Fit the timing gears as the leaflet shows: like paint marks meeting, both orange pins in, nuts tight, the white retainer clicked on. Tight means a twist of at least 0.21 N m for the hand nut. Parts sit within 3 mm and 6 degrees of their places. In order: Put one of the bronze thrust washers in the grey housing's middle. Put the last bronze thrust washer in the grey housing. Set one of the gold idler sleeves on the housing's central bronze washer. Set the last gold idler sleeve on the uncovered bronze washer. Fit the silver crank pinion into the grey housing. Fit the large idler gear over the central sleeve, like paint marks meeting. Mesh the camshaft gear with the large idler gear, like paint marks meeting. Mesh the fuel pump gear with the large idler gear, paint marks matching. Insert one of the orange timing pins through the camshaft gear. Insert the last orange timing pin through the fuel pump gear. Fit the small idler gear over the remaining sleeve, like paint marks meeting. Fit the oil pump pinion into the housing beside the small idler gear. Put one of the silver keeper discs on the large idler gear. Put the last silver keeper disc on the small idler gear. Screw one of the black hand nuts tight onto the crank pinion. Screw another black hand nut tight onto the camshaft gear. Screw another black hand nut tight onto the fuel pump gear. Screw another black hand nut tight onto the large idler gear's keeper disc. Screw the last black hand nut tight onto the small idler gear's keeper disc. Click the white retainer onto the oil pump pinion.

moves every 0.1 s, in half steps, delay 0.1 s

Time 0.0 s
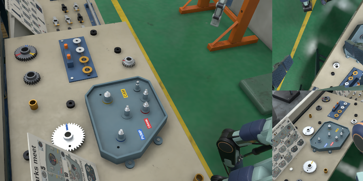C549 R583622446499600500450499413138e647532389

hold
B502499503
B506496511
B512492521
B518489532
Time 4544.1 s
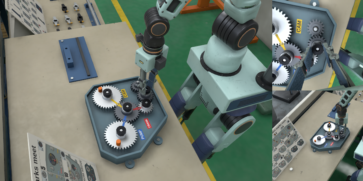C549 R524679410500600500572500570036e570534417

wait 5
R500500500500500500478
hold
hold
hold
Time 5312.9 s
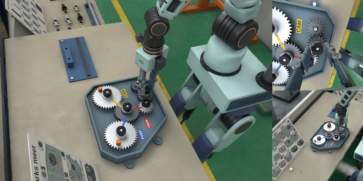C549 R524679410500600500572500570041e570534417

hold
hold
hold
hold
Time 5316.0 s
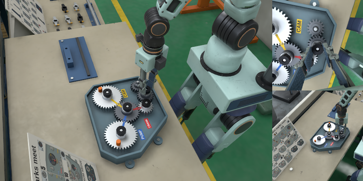C549 R524679410500600500572500570034e570534417

hold
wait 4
R500500500500500500478
hold
hold
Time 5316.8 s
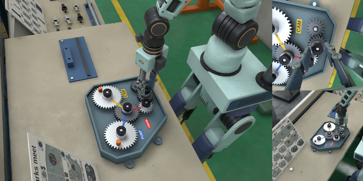C549 R524679410500600500572500570038e570534417

hold
hold
hold
hold
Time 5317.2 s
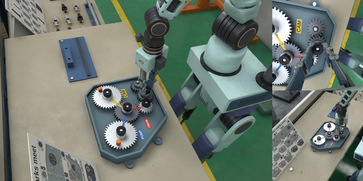C549 R524679410500600500572500570031e570534417

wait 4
R500500500500500500514
R500500500500500500509
hold
hold
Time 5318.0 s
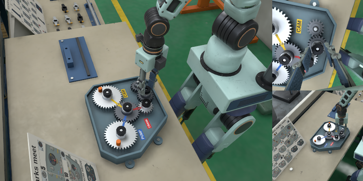C549 R524679410500600500572500570041e570534417

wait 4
R500500500500500500478
hold
hold
hold
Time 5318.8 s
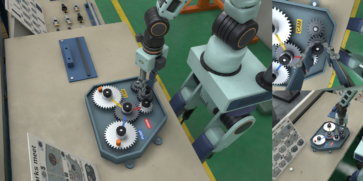C549 R524679410500600500572500570032e570534417

hold
hold
hold
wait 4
R500500500500500500514
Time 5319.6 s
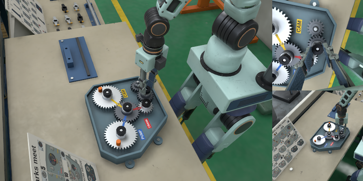C549 R524679410500600500572500570031e570534417

R500500500500500500509
hold
hold
hold
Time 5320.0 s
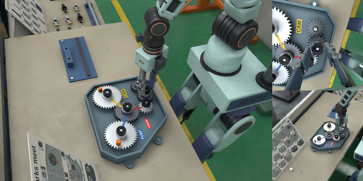C549 R524679410500600500572500570041e570534417

hold
hold
hold
R500500500500500500478
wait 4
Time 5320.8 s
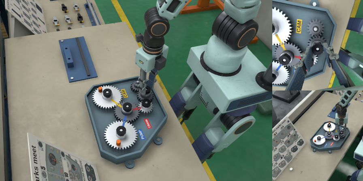C549 R524679410500600500572500570032e570534417

hold
hold
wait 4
R500500500500500500515
R500500500500500500509
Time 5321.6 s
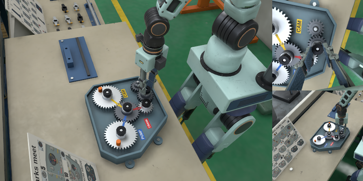C549 R524679410500600500572500570031e570534417

hold
hold
hold
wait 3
R500500500500500500478
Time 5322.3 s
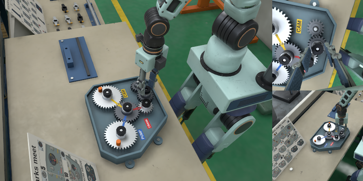C549 R524679410500600500572500570040e570534417

hold
hold
hold
hold
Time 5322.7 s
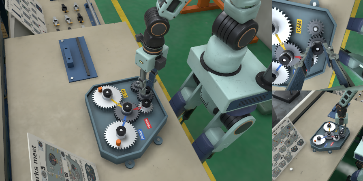C549 R524679410500600500572500570032e570534417

hold
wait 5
R500500500500500500514
R500500500500500500509
hold
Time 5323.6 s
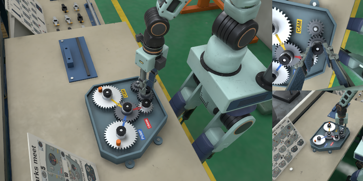C549 R524679410500600500572500570033e570534417

hold
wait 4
R500500500500500500478
hold
hold
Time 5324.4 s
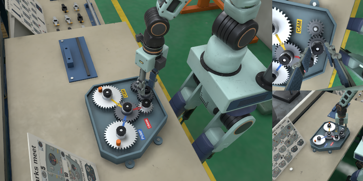C549 R524679410500600500572500570039e570534417

hold
hold
hold
hold
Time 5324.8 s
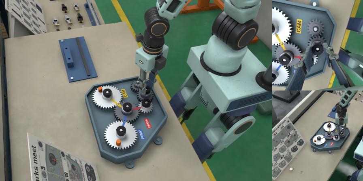C549 R524679410500600500572500570031e570534417

hold
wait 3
R500500500500500500515
R500500500500500500509
hold
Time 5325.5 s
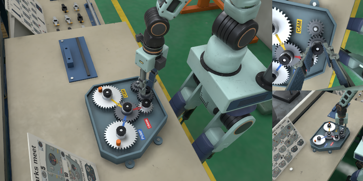C549 R524679410500600500572500570037e570534417

hold
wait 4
R500500500500500500478
hold
hold
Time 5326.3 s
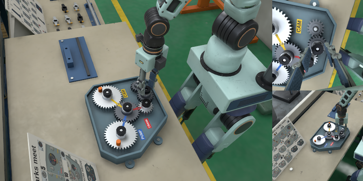C549 R524679410500600500572500570039e570534417

hold
hold
hold
hold
